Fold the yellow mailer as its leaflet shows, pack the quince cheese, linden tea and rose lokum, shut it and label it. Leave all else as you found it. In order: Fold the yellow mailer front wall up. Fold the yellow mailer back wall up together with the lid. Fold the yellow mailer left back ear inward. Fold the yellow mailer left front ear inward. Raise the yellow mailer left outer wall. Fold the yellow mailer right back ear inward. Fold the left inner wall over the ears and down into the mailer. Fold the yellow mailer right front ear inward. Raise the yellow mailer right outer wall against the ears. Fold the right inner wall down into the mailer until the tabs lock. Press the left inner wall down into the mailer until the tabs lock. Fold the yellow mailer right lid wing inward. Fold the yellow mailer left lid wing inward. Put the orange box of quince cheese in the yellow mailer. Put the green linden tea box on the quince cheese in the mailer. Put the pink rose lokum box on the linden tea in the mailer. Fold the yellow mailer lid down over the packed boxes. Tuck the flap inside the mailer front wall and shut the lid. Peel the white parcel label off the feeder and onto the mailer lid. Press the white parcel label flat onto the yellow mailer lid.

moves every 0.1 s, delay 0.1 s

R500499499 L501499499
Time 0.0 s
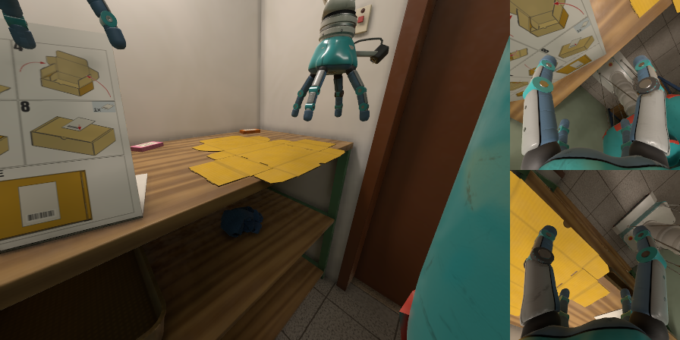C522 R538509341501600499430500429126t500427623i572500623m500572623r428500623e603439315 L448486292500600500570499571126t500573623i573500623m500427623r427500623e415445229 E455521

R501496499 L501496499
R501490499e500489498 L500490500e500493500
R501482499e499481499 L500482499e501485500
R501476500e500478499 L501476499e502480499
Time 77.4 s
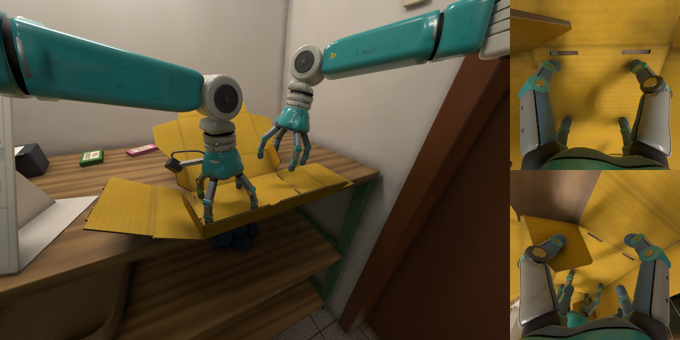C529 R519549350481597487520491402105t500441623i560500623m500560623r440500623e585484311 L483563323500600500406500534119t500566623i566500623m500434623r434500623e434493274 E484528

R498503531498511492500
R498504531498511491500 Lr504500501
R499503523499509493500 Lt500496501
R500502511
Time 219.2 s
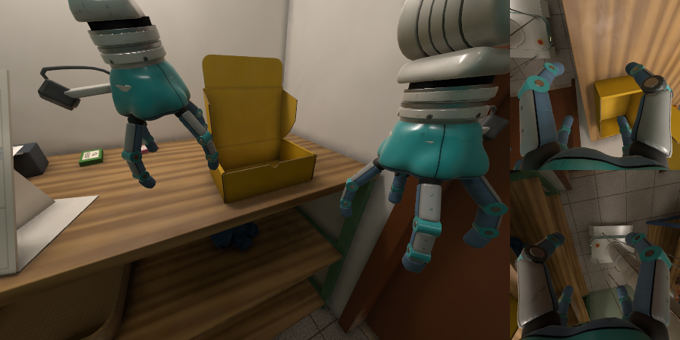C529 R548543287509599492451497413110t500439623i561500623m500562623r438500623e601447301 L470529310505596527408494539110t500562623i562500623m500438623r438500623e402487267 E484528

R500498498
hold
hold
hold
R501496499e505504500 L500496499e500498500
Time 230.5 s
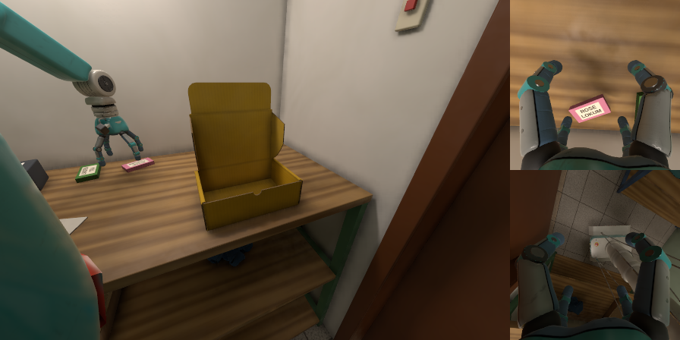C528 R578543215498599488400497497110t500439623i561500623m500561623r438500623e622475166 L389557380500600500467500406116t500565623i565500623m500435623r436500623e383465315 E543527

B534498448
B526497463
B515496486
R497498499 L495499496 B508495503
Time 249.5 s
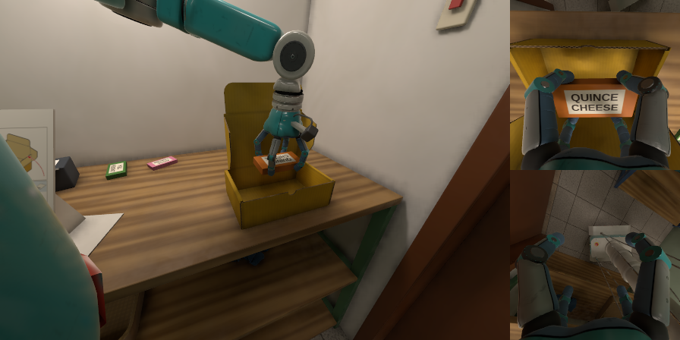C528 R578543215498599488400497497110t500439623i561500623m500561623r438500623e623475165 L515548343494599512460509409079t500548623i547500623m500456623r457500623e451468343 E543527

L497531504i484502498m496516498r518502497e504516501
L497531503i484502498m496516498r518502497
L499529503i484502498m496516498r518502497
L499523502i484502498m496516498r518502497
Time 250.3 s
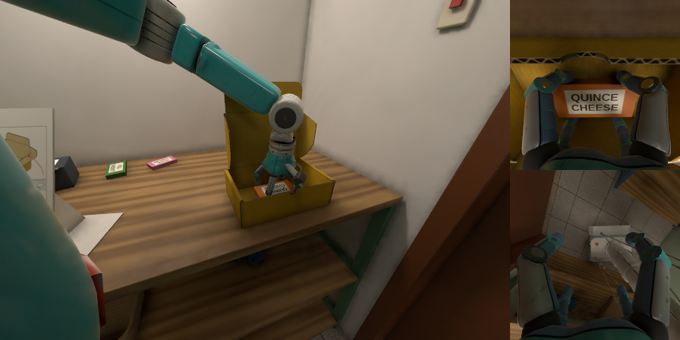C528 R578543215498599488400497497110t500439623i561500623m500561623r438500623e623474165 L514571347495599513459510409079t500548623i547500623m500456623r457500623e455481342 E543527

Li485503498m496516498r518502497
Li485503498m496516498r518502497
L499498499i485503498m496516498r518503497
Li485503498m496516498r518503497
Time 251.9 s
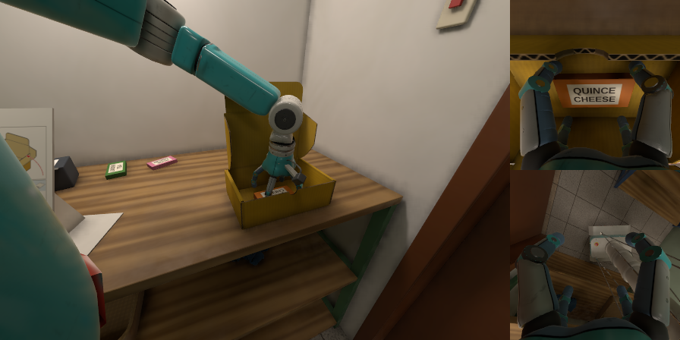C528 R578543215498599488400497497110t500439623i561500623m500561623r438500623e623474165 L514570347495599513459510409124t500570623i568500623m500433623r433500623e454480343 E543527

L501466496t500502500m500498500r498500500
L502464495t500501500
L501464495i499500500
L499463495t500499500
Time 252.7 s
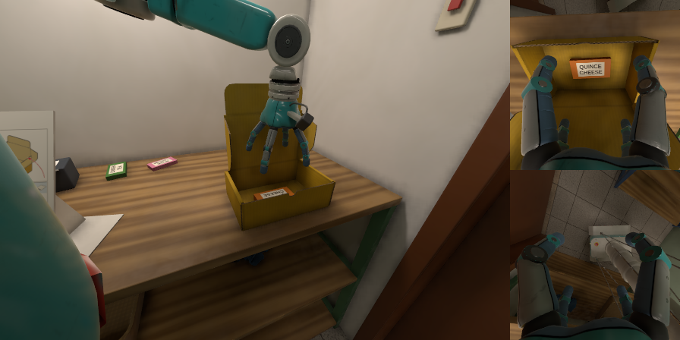C528 R578544215498599488400497497110t500439623i561500623m500561623r438500623e623475165 L512539342496599511455508411126t500573623i572500623m500427623r427500623e445463343 E543527

L479452488497508501500
L478452488497508502500
L476454490497509503500
L474455491497510503500
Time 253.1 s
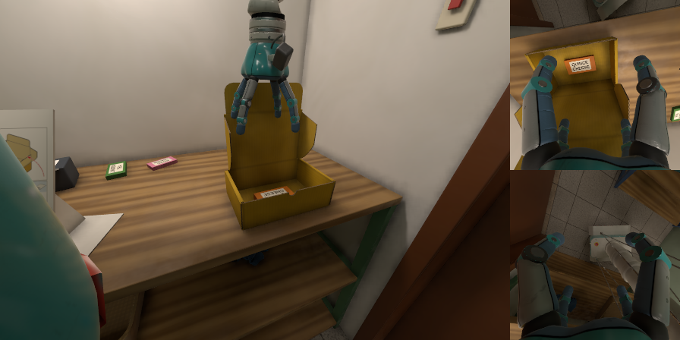C528 R578543215498599488400497497110t500439623i561500623m500561623r438500623e623475165 L502518337496600508445504417126t500573623i572500623m500427623r427500623e434452340 E543527

L471458492497511505500
L467462495496513507500
L461471500496515509500
L456483506496516511500
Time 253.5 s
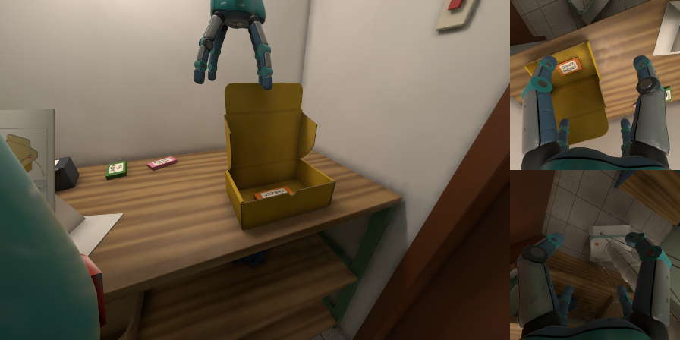C528 R578543215498599488400497497110t500439623i561500623m500562623r438500623e623475165 L490499333490599504431496428126t500573623i572500623m500427623r427500623e423446335 E543527

L455499512497516512500
L457514517498515512500
L460524520499513512500
L463529521500511510500
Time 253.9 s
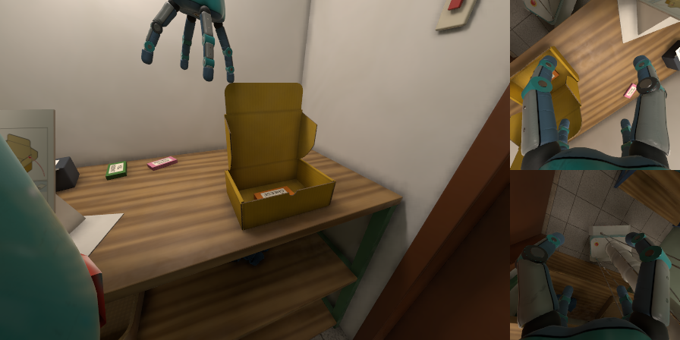C528 R578543215498599488400497497110t500439623i561500623m500562623r438500623e623475165 L468500340472596504417478449126t500573623i572500623m500427623r427500623e410449331 E543527

L465531521500510508500
L465531521500510508500
L465531521501509507500
L465530521501509506500
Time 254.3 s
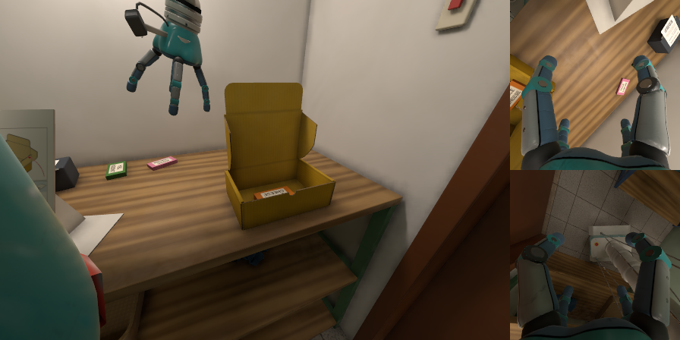C528 R578543215498599488400497497110t500439623i561500623m500562623r438500623e623475165 L454512348461592508414467461126t500573623i572500623m500427623r427500623e404452329 E543527

L465529521501509505500
L464529521502508504500
L463528521502508503500
L462527521502508503500
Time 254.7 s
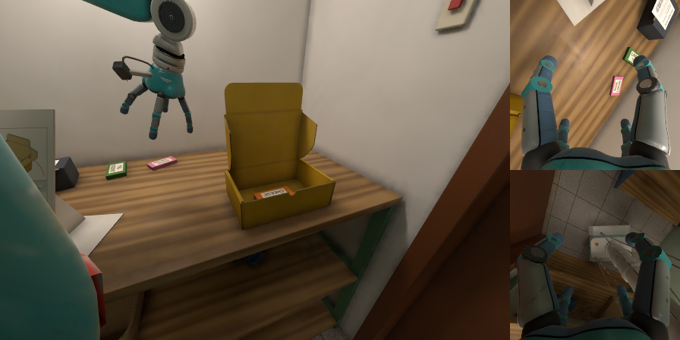C528 R578543215498599488400497497110t500439623i561500623m500561623r438500623e623475165 L438526358455588515413461471126t500573623i572500623m500427623r427500623e398455325 E543527

L461525521502508503500
L460524521502509502500
L459522520502509501500
L457520519502508501500
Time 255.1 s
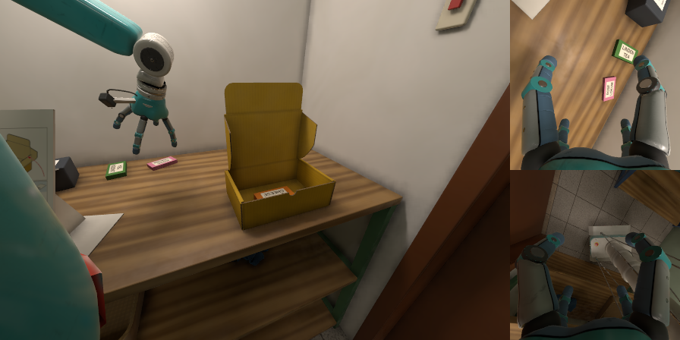C528 R578543215498599488400497497110t500439623i561500623m500562623r438500623e623475165 L418539369454586524411457483126t500573623i572500623m500427623r427500623e391455320 E543527

L456518520503508500500
L455516520503509500500
L454513519503509500500
L453511519503510499500
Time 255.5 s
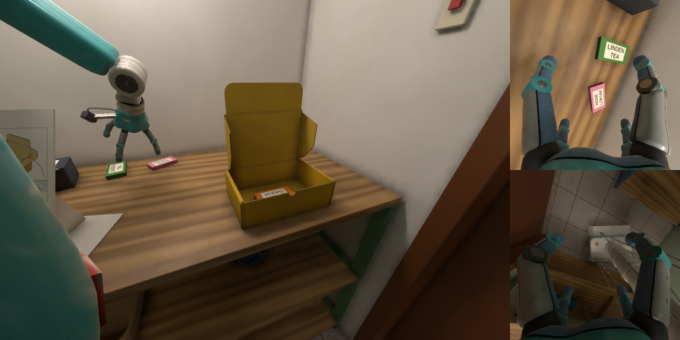C528 R578543215498599488400497497110t500439623i561500623m500561623r438500623e623475165 L401546377457585531410457492126t500573623i572500623m500427623r427500623e388455317 E543527

L452509518503510498500
L451506518504509498500
L452505517504509497500
L455504515504509497500
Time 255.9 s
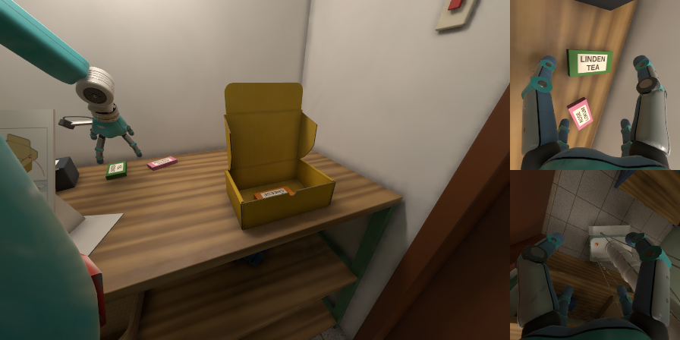C528 R578543215498599488400497497110t500439623i561500623m500561623r438500623e623475165 L378551386465584542409459505126t500573623i572500623m500427623r427500623e386454314 E543527

L472501510503506499500
hold
hold
hold
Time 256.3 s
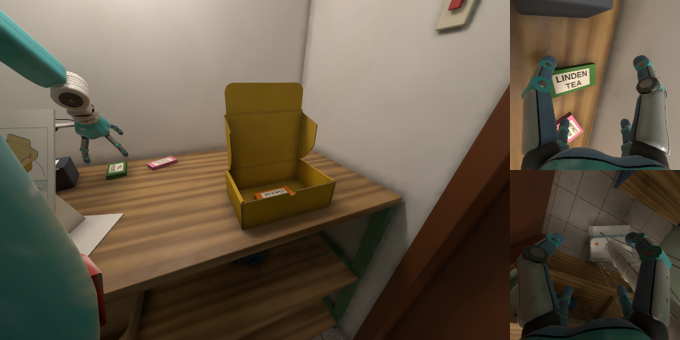C528 R578543215498599488400497497110t500439623i561500623m500561623r438500623e623475165 L368552390469583547409460510126t500573623i572500623m500427623r427500623e386455315 E543527

hold
hold
L497509506t500491500i491500500m500508500r509500500
L493519513t500488500i487500500m500512500r512500500
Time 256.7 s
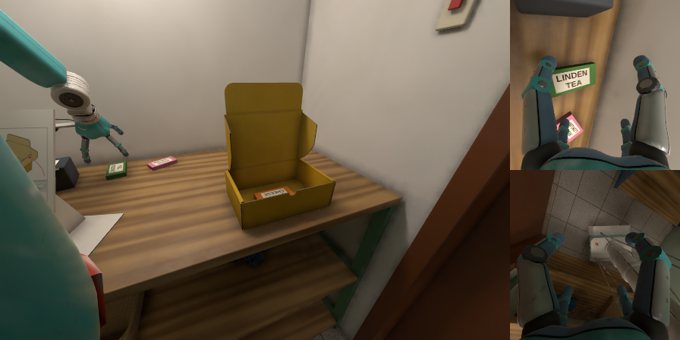C528 R578543215498599488400497497110t500439623i561500623m500561623r438500623e623475165 L368552390469583547409460510126t500573623i572500623m500427623r427500623e386455315 E543527

L492523515t500488500i488500500m500511500r512500500
L493522512t500491500i489500500m500510500r511500500
L496519507t500494500i495500500m500504500r504500500
L497517503t500495500i495500500m500504500r504500500
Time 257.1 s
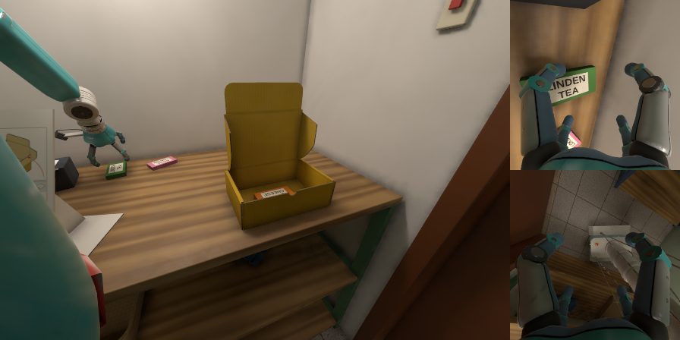C528 R578543215498599488400497497110t500439623i561500623m500562623r438500623e623475165 L365561395469583547409460510106t500559623i559500623m500440624r441500623e390464322 E543527

L498517502t500496500m500504500r503500500
L498516502t500501500
L499509501t500499500
L500502499t500501500i495500500m500503500r504500500
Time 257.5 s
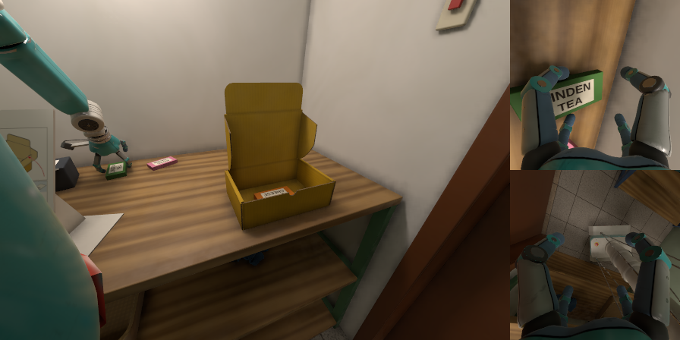C528 R578543215498599488400497497110t500439623i561500623m500561623r438500623e623475165 L364569397469583547409460510096t500554624i554500623m500445624r445500623e393470326 E543527

L501500498t500494500i488500500m500510500r511500500
L501500498t500499500i497500500m500502500r502500500
L501500498i503500500m500499500r498500500
Li507500500m500496500
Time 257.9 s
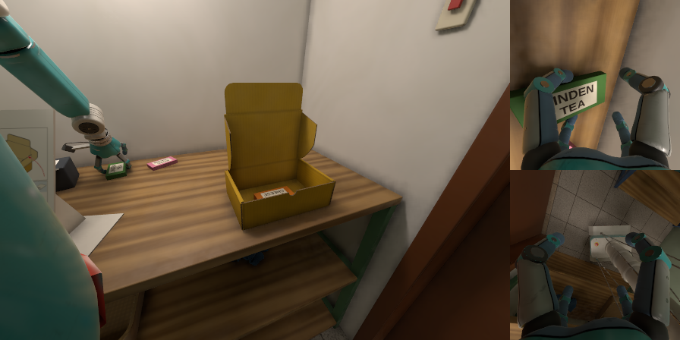C528 R578543215498599488400497497110t500439623i561500623m500562623r438500623e623475165 L365570396469583547409460510089t500552624i548500623m500450624r452500623e393471326 E543527

hold
Li503500500m500497500
Lm500497500
Lm500498499
Li491500500m500507500
Li490500500m500510500
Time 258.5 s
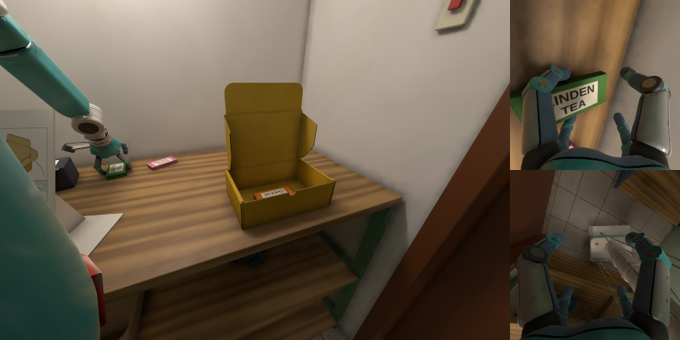C528 R578543215498599488400497497110t500439623i561500623m500561623r438500623e623475165 L365570396469583547409460510094t500553624i553500623m500447623r447500623e393471326 E543527

hold
hold
hold
hold
L500499499
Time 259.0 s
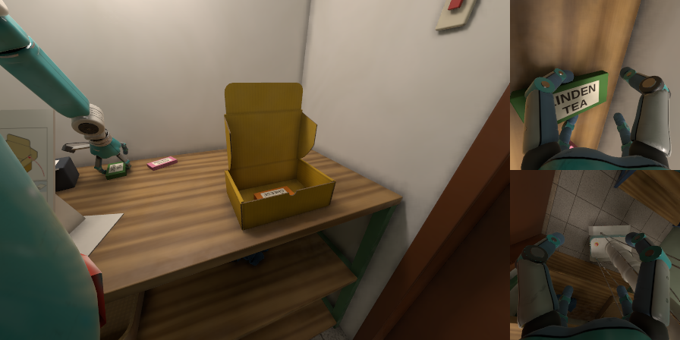C528 R578543215498599488400497497110t500439623i561500623m500562623r438500623e623475165 L365570396469583547409460510088t500553624i547500623m500452624r447500623e393471326 E543527

hold
hold
hold
hold
L500494499
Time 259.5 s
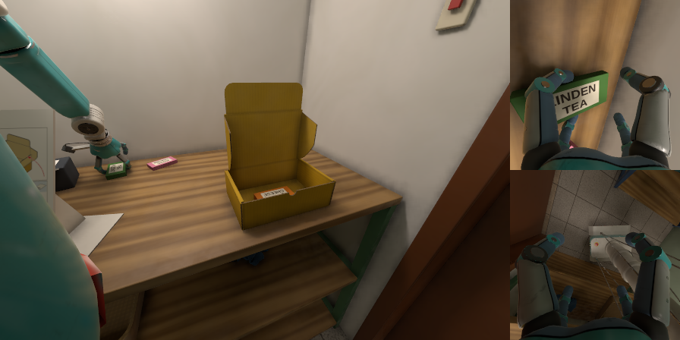C528 R578543215498599488400497497110t500439623i561500623m500561623r438500623e623475165 L365571396469583547409460510088t500553624i547500623m500452624r447500623e393471326 E543527

L501488498
L502481495
L505475493
L506472492
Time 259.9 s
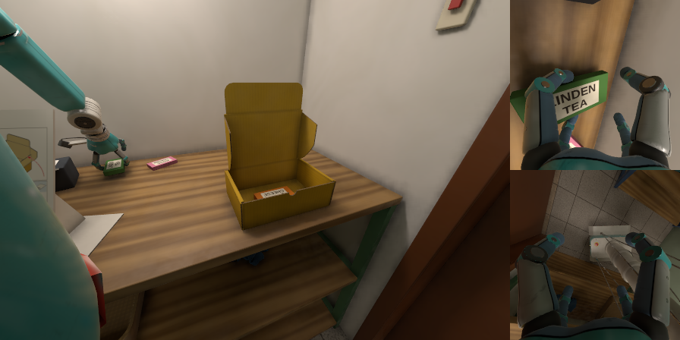C528 R578543215498599488400497497110t500439623i561500623m500562623r438500623e623475165 L366565395469583547409460510088t500553624i547500623m500452624r447500623e392467324 E543527

L505474491
L503484494
L501494498
hold
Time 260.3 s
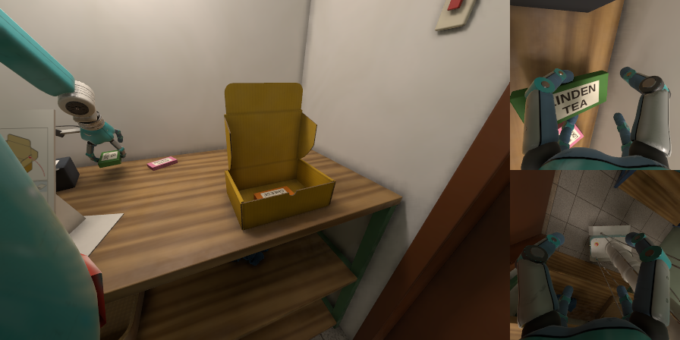C528 R578543215498599488400497497110t500439623i561500623m500562623r438500623e623475165 L368556392469583547409460510088t500554624i547500623m500452624r447500623e388459318 E543527

hold
L518493492499494496500
L537487484499488492500
L544484481499486491500
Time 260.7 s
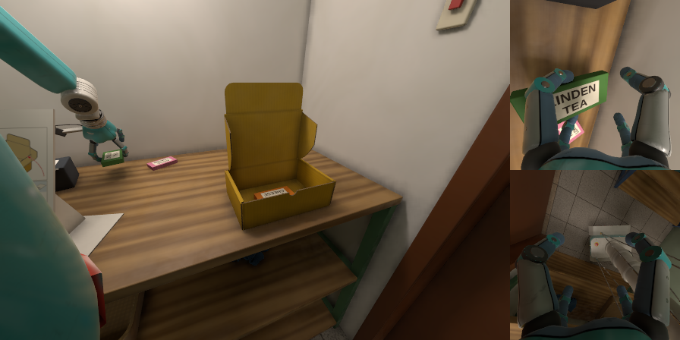C528 R578543215498599488400497497110t500439623i561500623m500561623r438500623e623475165 L376554388470585543406466502088t500554624i548500623m500452624r447500623e387456316 E543527

L542483480499487492500
L540482479499488493500
L539481478499488494500
L540480478499488494500
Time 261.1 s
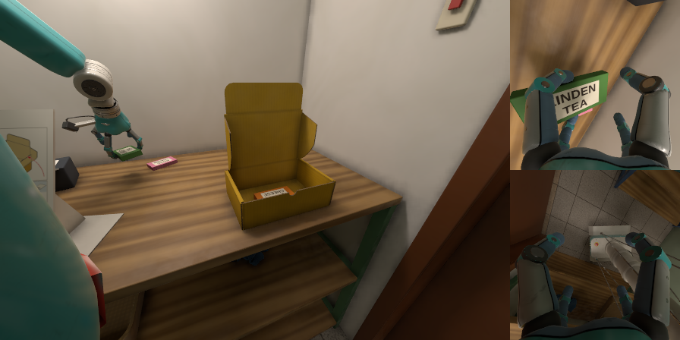C528 R578543215498599488400497497110t500439623i561500623m500562623r438500623e623475165 L392548380472588538404475486088t500554624i548500623m500452624r447500623e385452312 E543527

L539480477499488495500
L538480477499489495500
L538480477499489496500e498501498
L538479476499489496500
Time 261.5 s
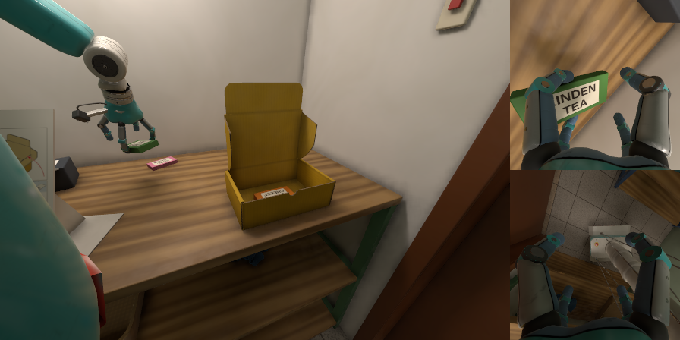C528 R578543215498599488400497497110t500439623i561500623m500561623r438500623e623475165 L409539370472591532407482469088t500554624i548500623m500452624r447500623e384449309 E543527

L538479476499489496500
L537480476499489497500
L538480476499490498500
L538479476499490498500
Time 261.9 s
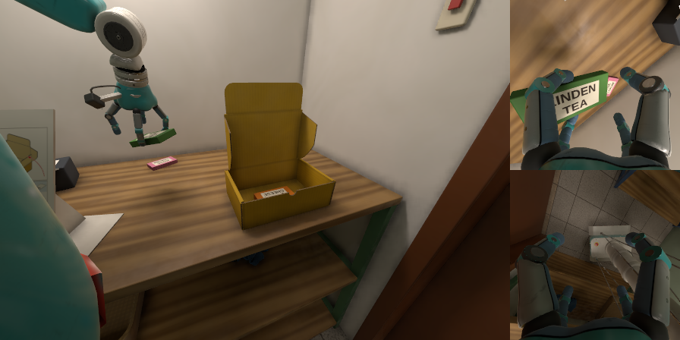C528 R578543215498599488400497497110t500439623i561500623m500562623r438500623e623475165 L426531360472592526412486454088t500554624i548500623m500452624r447500623e385450311 E543527

L538479476499490498500
L538480476499490498500
L538481476499490499500
L539482476499489499500
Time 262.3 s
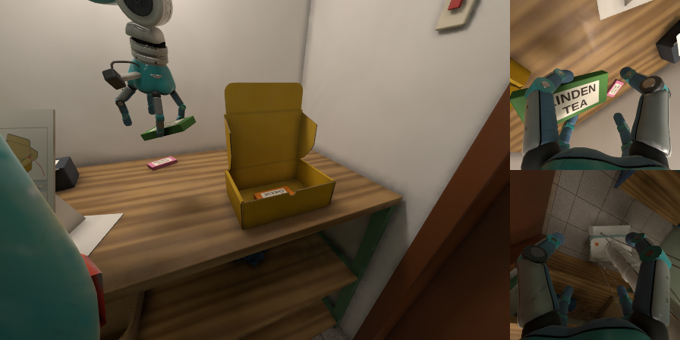C528 R578543215498599488400497497110t500439623i561500623m500561623r438500623e623475165 L443522349471593521420488441088t500554624i548500623m500452624r447500623e391452318 E543527

L540482477500489499500
L540483478500489499500e535504526
L541484478500489499500e540501525
L541486478500489500500e545501523
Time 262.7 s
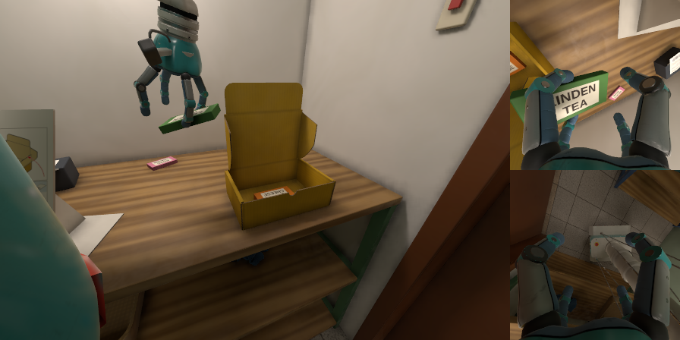C528 R578544215498599488400497497110t500439623i561500623m500562623r438500623e623475165 L463514338469594515432489427088t500554624i548500623m500452624r447500623e408455332 E543527

L542489479499489501500
L544493482499489501500
L545497484500489500500
L545504489500489501500e552502509
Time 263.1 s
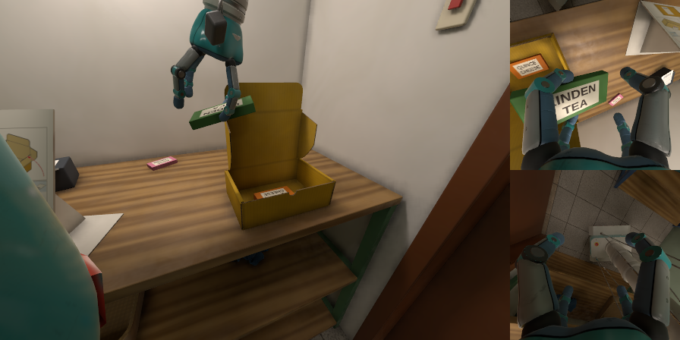C528 R578543215498599488400497497110t500439623i561500623m500562623r438500623e623475165 L483511329466593509445488417088t500554624i547500623m500452624r447500623e431456340 E543527

L544513495499489501500e549502505
L541522503499490501500e544508503
L534529509500492501500
L526535515500494501500
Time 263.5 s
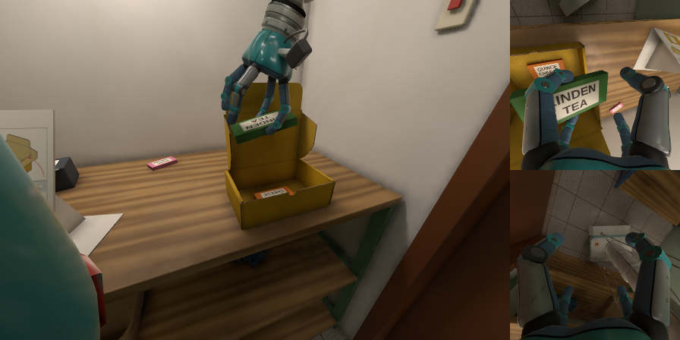C528 R578544215498599488400497497110t500439623i561500623m500562623r438500623e623475165 L501521330462592502459485410088t500554624i548500623m500452624r447500623e451460342 E543527

L520538520499495501500
L514540523499497500500
L510540522500498500500
L504536515500499500500
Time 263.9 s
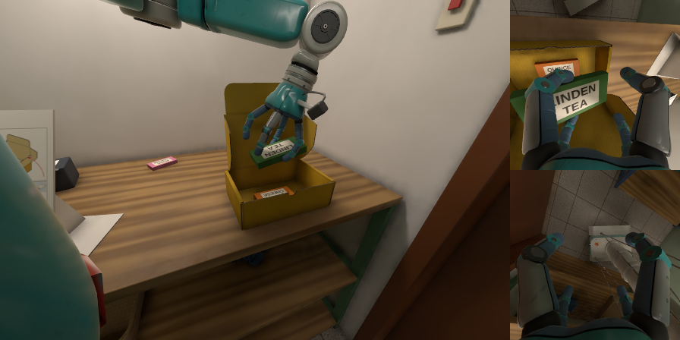C528 R578544215498599488400497497110t500439623i561500623m500562623r438500623e623475165 L508539339460592499464484408088t500554624i548500623m500452624r447500623e459471342 E543527

L500533508
L498531504
L498530503e504514499
L498528503
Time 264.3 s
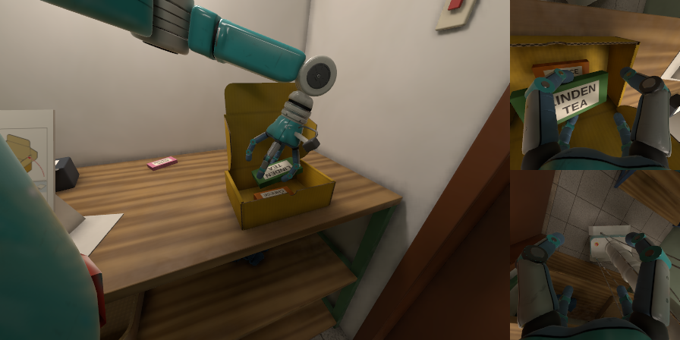C528 R578543215498599488400497497110t500439623i561500623m500562623r438500623e623475165 L508552342460592499465483408088t500554624i548500623m500452624r447500623e461477342 E543527

L498525503
L498519502e500516498
L499514500
L500511499
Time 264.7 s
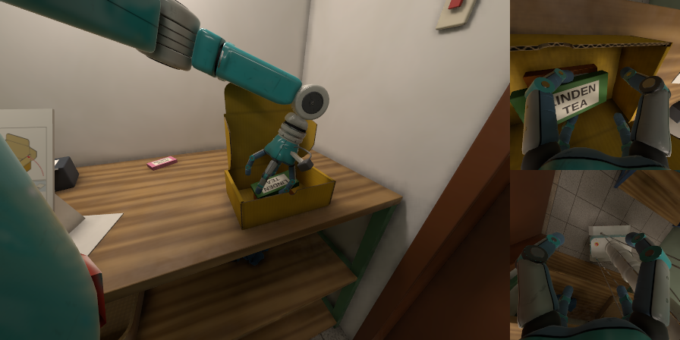C528 R578543215498599488400497497110t500439623i561500623m500562623r438500623e623475165 L507562343460592499465483408088t500554624i548500623m500452624r447500623e462484341 E543527

L500510499
hold
L499500499
hold
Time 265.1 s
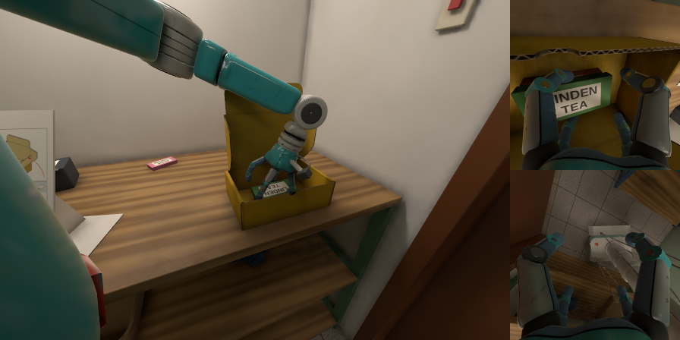C528 R578544215498599488400497497110t500439623i561500623m500562623r438500623e623475165 L507566343460592499464484408088t500554624i547500623m500452624r447500623e463487340 E543527

hold
hold
hold
hold
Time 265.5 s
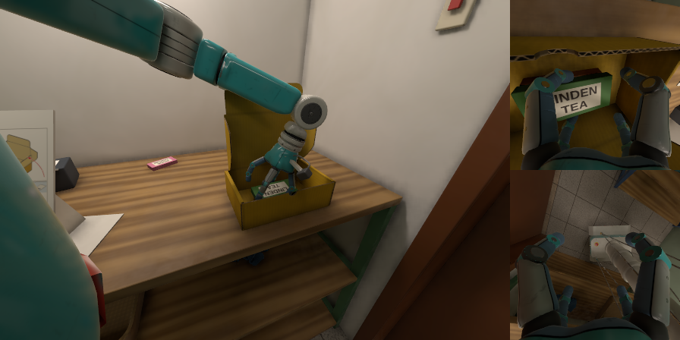C528 R578544215498599488400497497110t500439623i561500623m500561623r438500623e623475165 L507566343460592499464484408088t500554624i547500623m500452624r447500623e463487340 E543527

L499498499
hold
hold
Li496500500m500504500
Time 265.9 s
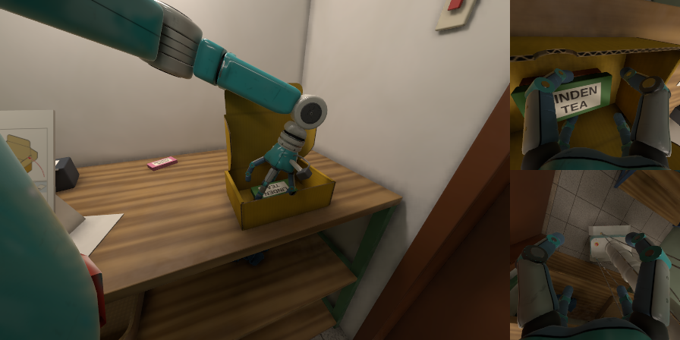C528 R578544215498599488400497497110t500439623i561500623m500562623r438500623e623475165 L507566343460592499464484408088t500554624i547500623m500452624r447500623e462487340 E543527

Li499500500m500501500
Lt500501500i501500500m500499500r499500500
Lt500502500i502500500m500498500r497500500
Lt500504500i503500500m500497500r496500500
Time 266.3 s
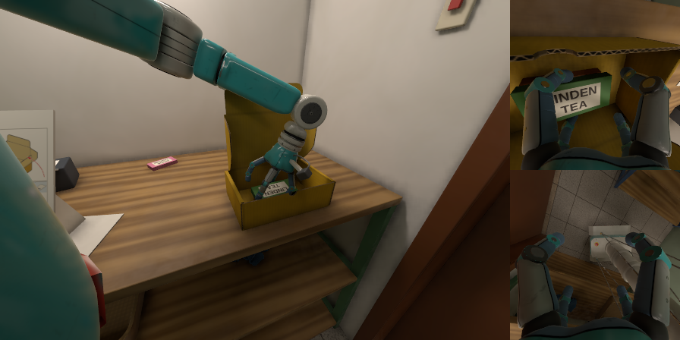C528 R578544215498599488400497497110t500439623i561500623m500562623r438500623e623475165 L507566343460592499464484408091t500554624i549500623m500450624r446500623e462487340 E543527

Lt500505500i504500500m500496500r495500500
Lt500512500i516500500m500484500r488500500
Lt500511501i520500500m500481500r485500500
Lt500509500m500484499r489500499
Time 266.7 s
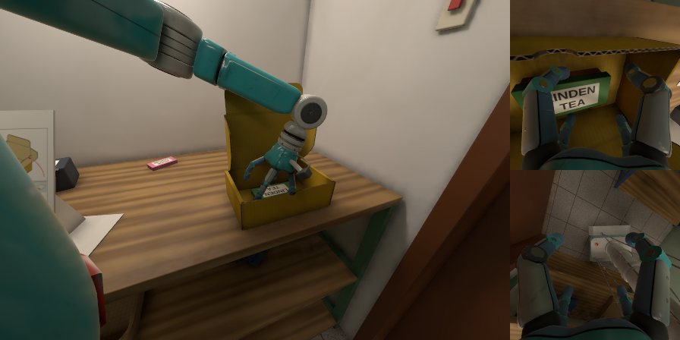C528 R578544215498599488400497497110t500439623i561500623m500562623r438500623e623475165 L507566343460592499464484408115t500565624i562500624m500437624r435500624e462487340 E543527

Lt500506499
Lr499500500
Lt500502499
hold
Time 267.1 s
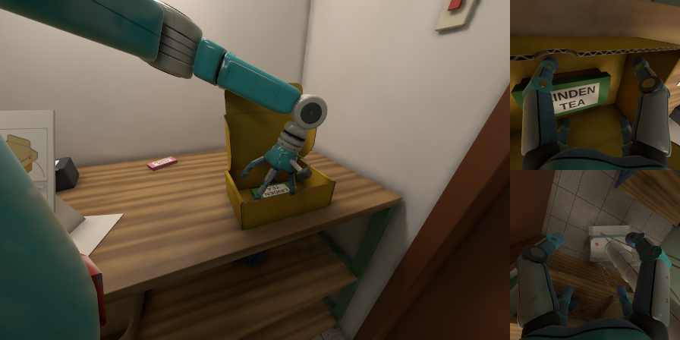C528 R578544215498599488400497497110t500439623i561500623m500561623r438500623e623475165 L507566343460592499464484408126t500571623i571500623m500430623r429500623e462487340 E543527

hold
hold
hold
hold
